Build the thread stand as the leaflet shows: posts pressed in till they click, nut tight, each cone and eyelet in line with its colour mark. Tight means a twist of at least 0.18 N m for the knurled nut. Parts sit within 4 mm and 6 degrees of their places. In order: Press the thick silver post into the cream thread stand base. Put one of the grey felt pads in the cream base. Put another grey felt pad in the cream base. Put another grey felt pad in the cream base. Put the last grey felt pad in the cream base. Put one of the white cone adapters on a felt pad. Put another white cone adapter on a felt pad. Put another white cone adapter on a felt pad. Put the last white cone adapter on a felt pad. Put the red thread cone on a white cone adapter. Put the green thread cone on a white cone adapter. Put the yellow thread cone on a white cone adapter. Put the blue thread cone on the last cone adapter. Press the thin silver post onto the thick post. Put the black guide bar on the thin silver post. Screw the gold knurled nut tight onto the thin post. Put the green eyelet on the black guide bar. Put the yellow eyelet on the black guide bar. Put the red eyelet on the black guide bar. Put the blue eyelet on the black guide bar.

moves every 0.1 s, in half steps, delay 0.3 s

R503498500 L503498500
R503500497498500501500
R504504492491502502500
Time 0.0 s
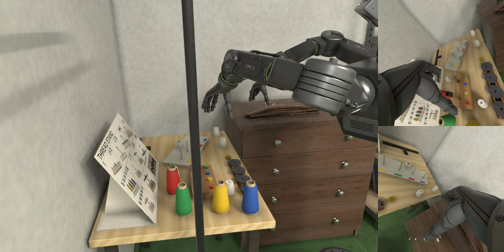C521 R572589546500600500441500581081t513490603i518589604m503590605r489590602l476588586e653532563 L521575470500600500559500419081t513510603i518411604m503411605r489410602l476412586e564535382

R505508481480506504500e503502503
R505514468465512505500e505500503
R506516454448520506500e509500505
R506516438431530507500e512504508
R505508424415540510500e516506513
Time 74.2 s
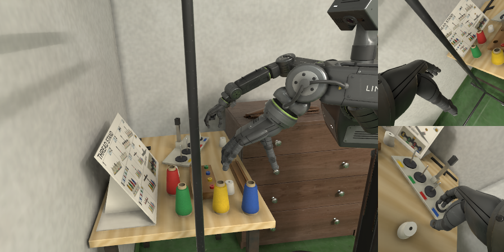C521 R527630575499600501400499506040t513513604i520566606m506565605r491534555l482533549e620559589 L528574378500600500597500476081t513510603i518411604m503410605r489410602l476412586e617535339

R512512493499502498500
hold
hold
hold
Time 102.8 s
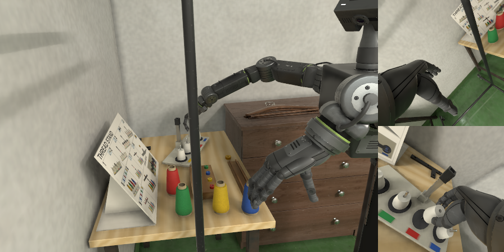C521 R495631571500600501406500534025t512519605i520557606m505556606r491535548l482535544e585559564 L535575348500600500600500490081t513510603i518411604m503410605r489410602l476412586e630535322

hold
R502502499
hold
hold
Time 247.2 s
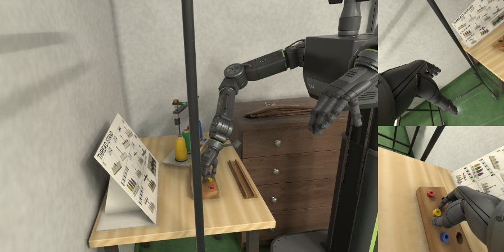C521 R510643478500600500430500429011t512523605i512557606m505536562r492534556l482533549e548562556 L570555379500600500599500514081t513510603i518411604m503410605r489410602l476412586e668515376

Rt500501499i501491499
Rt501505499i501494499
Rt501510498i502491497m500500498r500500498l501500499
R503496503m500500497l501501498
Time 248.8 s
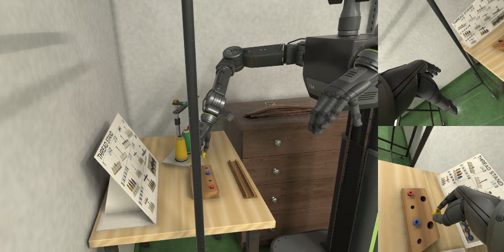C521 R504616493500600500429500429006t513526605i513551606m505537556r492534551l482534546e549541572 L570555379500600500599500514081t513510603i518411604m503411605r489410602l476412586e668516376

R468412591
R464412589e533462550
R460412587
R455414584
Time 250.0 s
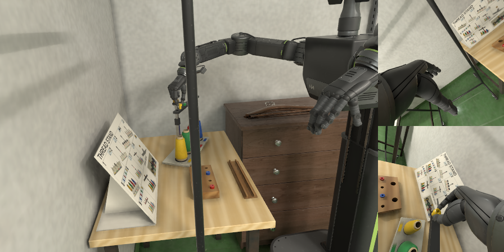C521 R482581532500600499430500429006t513526605i513551606m505537556r491535550l482534545e559529590 L570555379500600500599500514081t513510603i518411604m503410605r489410602l476412586e668516376

hold
hold
hold
hold
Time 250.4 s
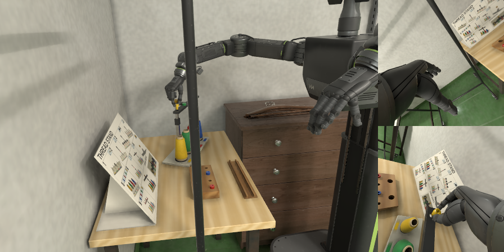C521 R480583533500600500430500429006t513526605i513551606m505537556r491535550l482534545e558531589 L570555379500600500599500514081t513510603i518411604m503411605r489410602l476412586e668516376

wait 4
R504500502498500501500
R506500501496500501500
hold
R504500502
R503506500
R503512500
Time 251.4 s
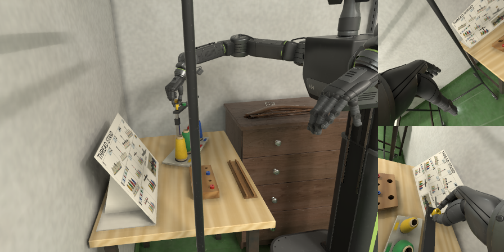C521 R480583533500600499430499429006t513526605i513551606m505537556r491535550l482534545e559531590 L570555379500600500599500514081t513510603i518411604m503410605r489410602l476412586e668516376

R503520500
R503522500e497504497
R501518502
hold
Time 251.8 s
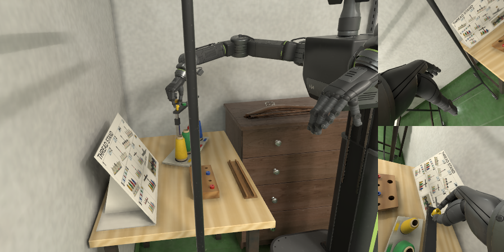C521 R481584533500600498430498429006t513526605i513551606m505537556r491535550l482534545e559532590 L570555379500600500599500514081t513510603i518411604m503410605r489410602l476412586e668516376

hold
hold
Rt500507498i501494498
Rt500502500i500498500
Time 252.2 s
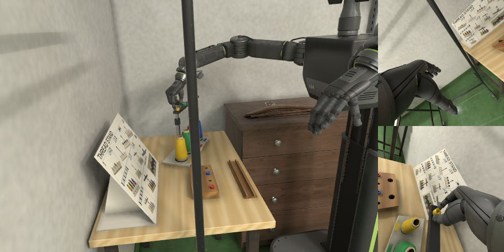C521 R481587533500600498430498429006t513526605i513551606m505537556r491535550l482534545e559532590 L570555379500600500599500514081t513510603i518411604m503410605r489410602l476412586e668516376

Rt500499500i500501500
Rt500498500i500501500
Rt500498500i500501500
R503498500t500497500i500502500
R504496499t500494500i499507499m500500501r500500501l500500501
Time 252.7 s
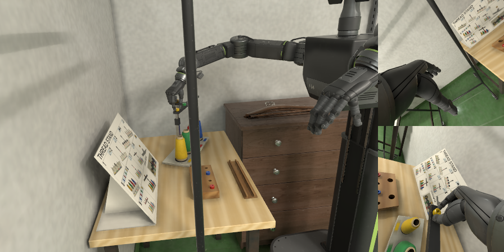C521 R480587533500600498430498429008t512524605i513553606m505537556r491535550l482534545e559532590 L570555379500600500599500514081t513510603i518411604m503410605r489410602l476412586e668516376

R508492494t500493500i499507499m500500502r500500502l500499502
R513492481t500497499i500505499l500499503
R521496465t500500499i500501500m500500502r500500502l501499503
R531512446m500500502r500500502l501499502
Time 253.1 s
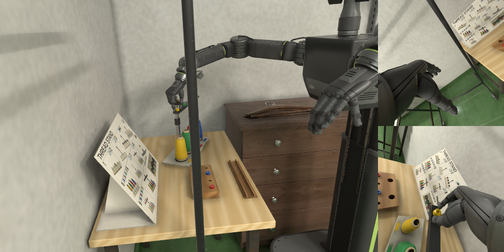C521 R481587532500600498430498429017t512518605i512559605m506537557r491534551l482534546e559532590 L570555379500600500599500514081t513510603i518411604m503410605r489410602l476412586e668516376

R540530429t500501500i500499500l501499502
R546552414500500500500m500500502r500500502l500500502e478498466
R548566404e473496455
R550576400m500500502e467506444
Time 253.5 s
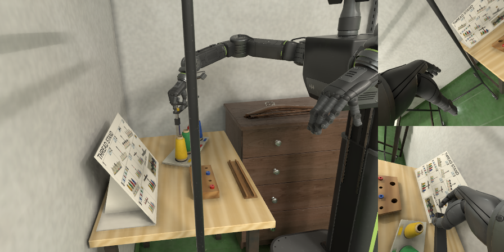C521 R485588525500600498429498429016t512519604i512559606m506537559r491534553l482533549e558531589 L570555379500600500599500514081t513510603i518411604m503411605r489410602l476412586e668516376

R550580397500500500500m500500502r500499501e465514435
R550582397
R549582398m500500502
R549582398500500500500
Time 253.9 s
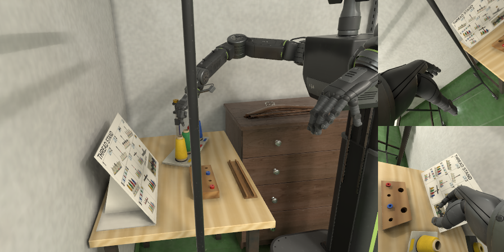C521 R493601508500600499429499429016t513520604i512559605m506536561r491534555l482533550e553531580 L570555379500600500599499514081t513510603i518411604m503411605r489410602l476412586e668515376

R546582398
R546582398
R544582399500500500500e485566412
R542580406e492564414
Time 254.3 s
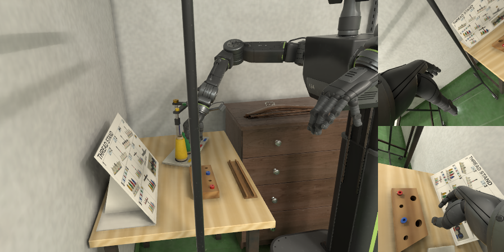C521 R501615490500600500429500429016t512520604i512559605m506536563r491533556l482533550e547539567 L570555379500600500599500514081t513510603i518411604m503410605r489410602l476412586e668515376

R538578417
R532568432
R525556449
R516540469
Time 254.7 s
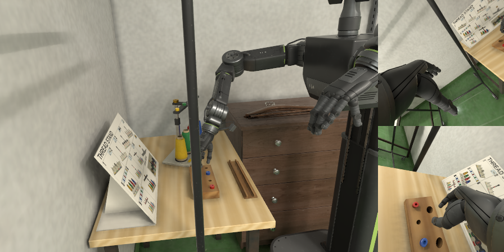C521 R508629473501600500430500429016t512520604i512559605m506536563r491533556l482533550e545550553 L570555379500600500599500514081t513510603i518411604m503410605r489410602l476412586e668516376

R510526484
R505514493501500502500
hold
R501500502
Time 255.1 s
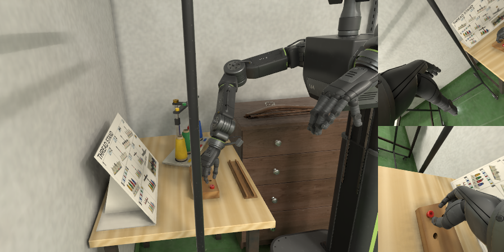C521 R511638465500600500429500429016t512520604i512559605m506536563r491533556l482533550e547557546 L570555379500600500599500514081t513510603i518411604m503411605r489410602l476412586e668516376

hold
hold
hold
hold
R503508503
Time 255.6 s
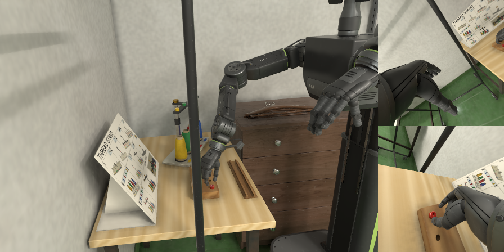C521 R511639465500600500430500429016t512520604i512559605m506536563r491533556l482533550e547558545 L570555379500600500599500514081t513510603i518411604m503411605r489410602l476412586e668516376

R503520503
R503526503
R503524503
R503516500
hold
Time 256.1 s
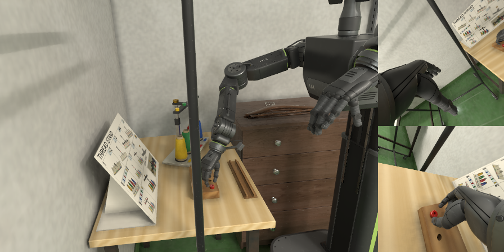C521 R511641465500600501429501429016t512520604i512559605m506536563r491533556l482533550e547559544 L570555379500600500599500514081t513510603i518411604m503410605r489410602l476412586e668516376

R501502502
R503500503
hold
hold
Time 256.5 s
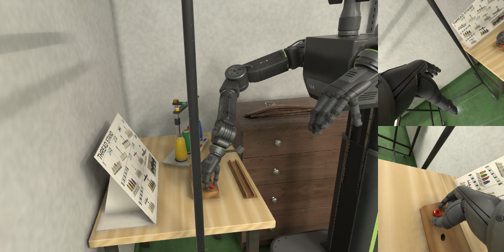C521 R511643465500600500429500429016t512520604i512559605m506536563r491533556l482533550e548561544 L570555379500600500599500514081t513510603i518411604m503410605r489410602l476412586e668516376

Rt500505500i500495500
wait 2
Rt500504500i501494500
Rt500504500i501494500
Rt500499500i501494500
Ri501493500
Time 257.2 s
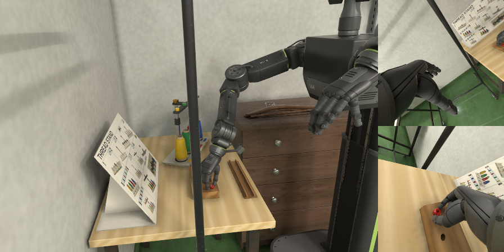C521 R511643465500600500429500429010t513524604i512556606m506536563r491533556l482533550e548561544 L570555379500600500599500514081t513510603i518411604m503410605r489410602l476412586e668516376

R501500502t500504499i500495499
R501496502t501509498i501493497m500500498r500500498l500500498
R503486503m500500497l501500498
R501466507t501509498i501493498r500500497e494472508
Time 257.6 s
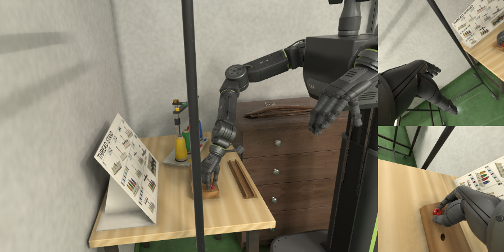C521 R511643465500600500429500429008t512523605i513552607m506536563r491533556l482533550e548561544 L570555379500600500599500514081t513510603i518411604m503410605r489410602l476412586e668516376

R501448514m500500497l501500498e490458519
R500430528500498500500m500500497r500500498e489448537
R500418544500496500500r500500498l500500498e490438554
R498414564e495430573
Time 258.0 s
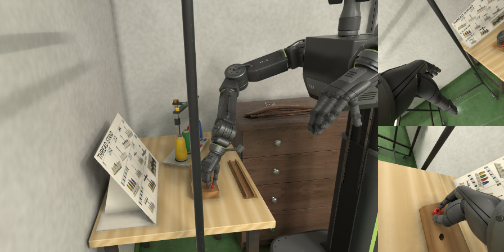C521 R511640466500600500430500429006t513526604i513551606m506537560r492533553l482533548e547557546 L570555379500600500599499514081t513510603i518411604m503411605r489410602l476412586e668515376

R499416584499496498500m500500498r500501498l500501498e501428584
R498422599499494498500
R499428609
R501434615502494499500
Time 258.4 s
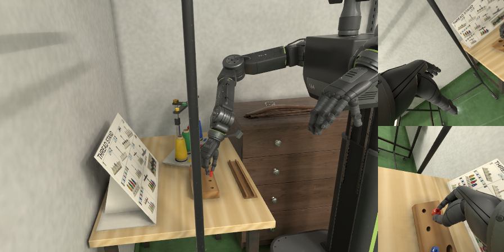C521 R511627474499600500431500428006t513526604i513551606m506537557r492533551l482533546e546547557 L570555379500600500599500514081t513510603i518411604m503410605r489410602l476412586e668515376

R501438618502494499500e537440599
R499440619502494499500e544440595
R499440619500494500500
R499440619499494498500e560470596
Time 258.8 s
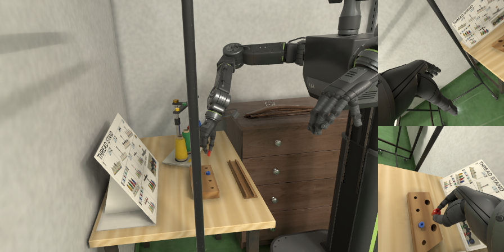C521 R510615492499600500433500426006t513526604i513551606m506537556r492534550l482534545e550536575 L570555379500600500599499514081t513510603i518411604m503410605r489410602l476412586e668515376

R498440621500494497500e566482593
R495440620502494499500
R492440620502494499500
R488440618500494500500
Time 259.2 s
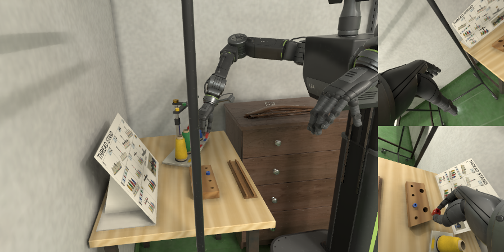C521 R510605512499600500435499424006t513526604i513551606m506537556r492534550l482534545e560530592 L570555379500600500599500514081t513510603i518411604m503411605r489410602l476412586e668516376

R484440619
R478440619500494500500
R474442617
R468444616502494499500e533502525
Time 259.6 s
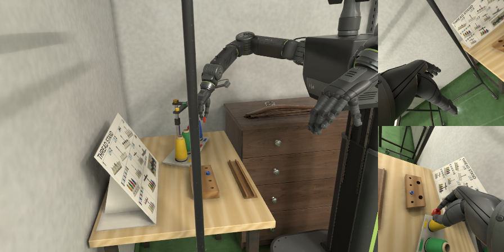C521 R508593534500600500438500422006t513526604i513551606m506537556r492534550l482534545e572530604 L570555379500600500599500514081t513510603i518411604m503410605r489410602l476412586e668516376

R463448613502494499500e519498513
R459460605500494500500e505494503
R459474593e496502498
R464490576500496500500e492502494
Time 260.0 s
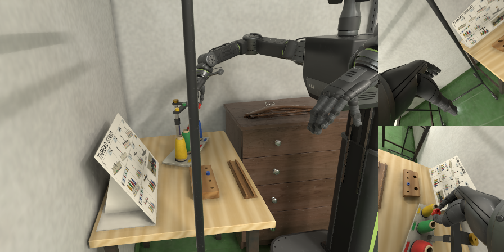C521 R503585552500600500440500420006t513526604i513551606m506537556r492534550l482534545e579531610 L570555379500600500599500514081t513510603i518411604m503410605r489410602l476412586e668515376

R471500557
R482508538
R491510520
Rt500507498r500501499
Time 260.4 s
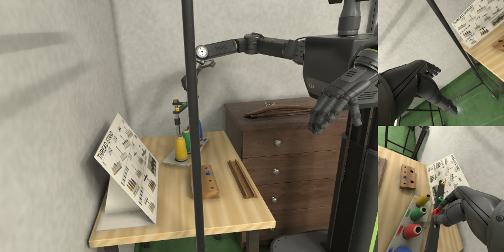C521 R496581567500600499443500418006t513526604i513551606m506537556r492534550l482534545e578531609 L570555379500600500599500514081t513510603i518411604m503410605r489410602l476412586e668516376

R500502503
R501500502
hold
hold
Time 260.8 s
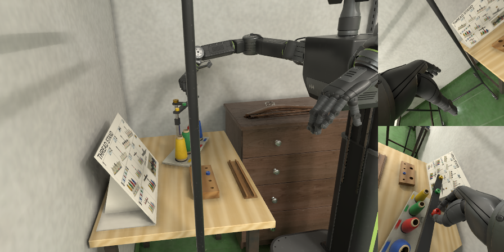C521 R494583571500600500443500418006t513526604i513551606m506537556r492535549l482534545e577532609 L570555379500600500599500514081t513510603i518411604m503411605r489410602l476412586e668516376

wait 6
R502498499
hold
hold
hold
R506500501498500501500
R506500501497500503500
hold
R504500502496500501500
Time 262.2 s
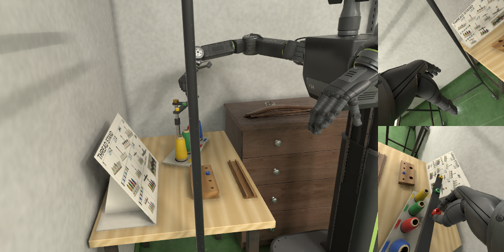C521 R494583570500600500443500418006t513526604i513551606m506537556r492535549l482534545e577532609 L570555379500600500599500514081t513510603i518411604m503410605r489410602l476412586e668516376

R503506500
R503514500
R502520499
R503522500
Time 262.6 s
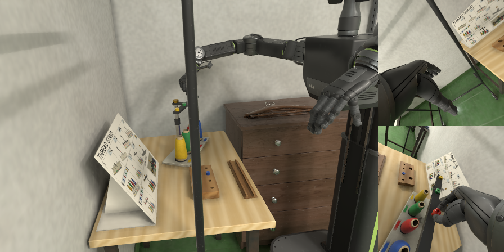C521 R495583571499600498443498418006t513526604i513551606m506537556r492535549l482534545e578533609 L570555379500600500599500514081t513510603i518411604m503411605r489410602l476412586e668516376

R503518500
hold
hold
hold
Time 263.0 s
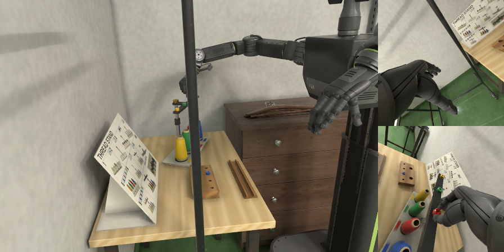C521 R495586570499600497443497418006t512526604i513551606m506537556r492535549l482534545e578534609 L570555379500600500599500514081t513510603i518411604m503410605r489410602l476412586e668516376

Rt500505499i501494498
Rt500502500i500498500
Rt500499500i500501500
Rt500499500i500501500
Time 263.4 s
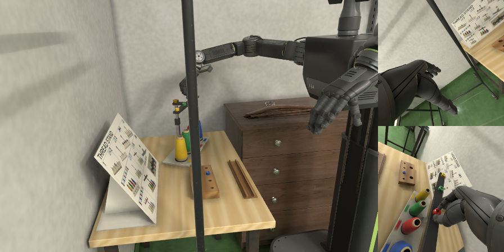C521 R495587571499600497443497418006t512526604i513551606m506537556r492535549l482534545e578534609 L570555379500600500599500514081t513510603i518411604m503410605r489410602l476412586e668516376

Rt500498500i500502500
Rt500497500i499502500
R503494497t500494500i499507499m500500501r500500501l500500501
R505488493t501493500i500508499m500499503r500500503l500499502
R513486481i500505499l501498502
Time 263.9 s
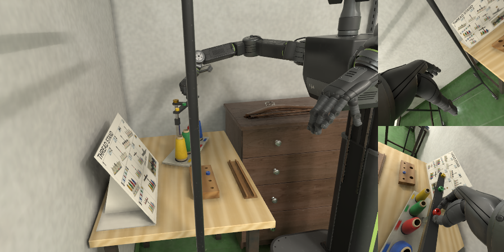C521 R495587570499600497443497418009t512524605i513554606m506537556r492535549l482534545e577534609 L570555379500600500599500514081t513510603i518411604m503410605r489410602l476412586e668516376

R523488468t501500500i500501500m500499503r500500503l501499503
R538502448t500502500m499501504
R547518431i500499500r500500502
R557538415502500499500i500499500m500500502l500500501e505498503
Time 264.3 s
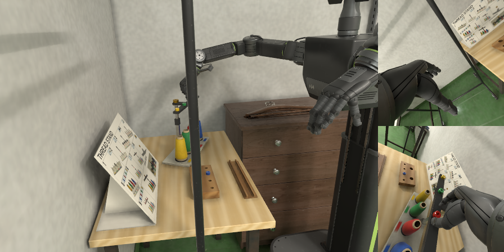C521 R496586568499600498443498418018t513518605i512560605m506536559r492535552l482532547e578533610 L570555379500600500599499514081t513510603i518411604m503410605r489410602l476412586e668516376

R561554404m500500501r500500501l500500501e495500497
R561566398r500499501l500500501e488498492
R562572395
R555574393
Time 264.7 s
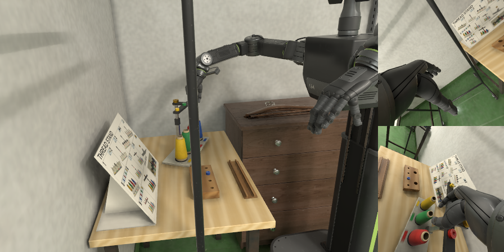C521 R506592552500600499443499418016t513520605i512559605m505536562r492535554l482533549e580533611 L570555379500600500599500514081t513510603i518411604m503410605r489410602l476412586e668515376

R551574391500498500500r500500501
R541576389e440522451
R531576387500500500500e432534439 Le500496500
R519576384e426542429
